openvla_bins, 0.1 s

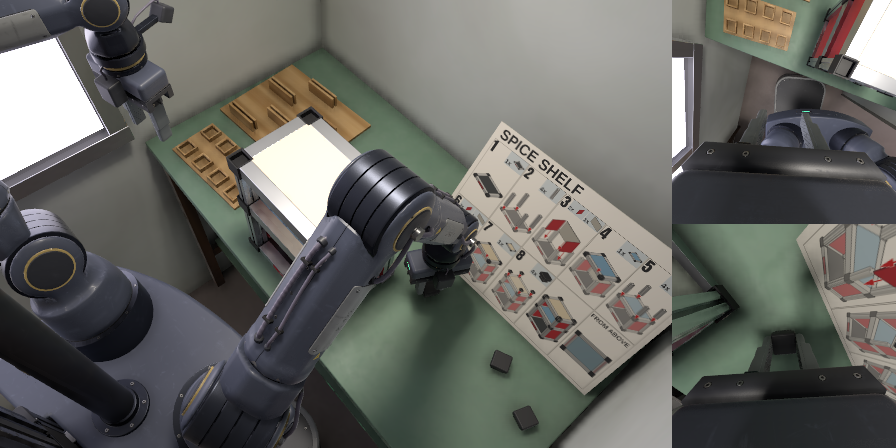R 185 121 1031, 0 54 84, 98 -18 11, 32. L -287 -156 809, 0 53 85, 81 50 -31, 48. Base. Camera 1746, 0 -53 -85

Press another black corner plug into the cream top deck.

129 118 116 128 128 128 52 128 128 128 128 128 128 112 128 128 128
